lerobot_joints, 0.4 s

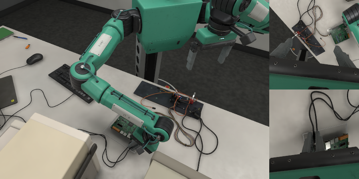R joints 86 40 -99 84 75 -108 89, 622 -354 39, -21 -49 -85, -65 -57 49, 8. L joints 110 -1 -71 65 -79 115 -108, 572 -85 416, 0 0 -100, 0 -100 0, 110. Torso joints 524. Camera 955 -455 806, -63 20 -75, 29 96 1
{"right_j1.pos": 85.8, "right_j2.pos": 39.7, "right_j3.pos": -99.1, "right_j4.pos": 83.8, "right_j5.pos": 75.3, "right_j6.pos": -107.6, "right_j7.pos": 89.1, "right_grip.pos": 7, "left_j1.pos": 110.1, "left_j2.pos": -0.5, "left_j3.pos": -70.8, "left_j4.pos": 65.3, "left_j5.pos": -78.5, "left_j6.pos": 115.0, "left_j7.pos": -108.2, "left_grip.pos": 100, "t1.pos": 523.7}

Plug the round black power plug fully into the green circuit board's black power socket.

{"right_j1.pos": 87.4, "right_j2.pos": 39.3, "right_j3.pos": -102.3, "right_j4.pos": 85.0, "right_j5.pos": 77.4, "right_j6.pos": -105.9, "right_j7.pos": 91.0, "right_grip.pos": 5, "left_j1.pos": 109.7, "left_j2.pos": -0.3, "left_j3.pos": -70.9, "left_j4.pos": 65.9, "left_j5.pos": -78.6, "left_j6.pos": 114.7, "left_j7.pos": -108.0, "left_grip.pos": 100, "t1.pos": 528.2}
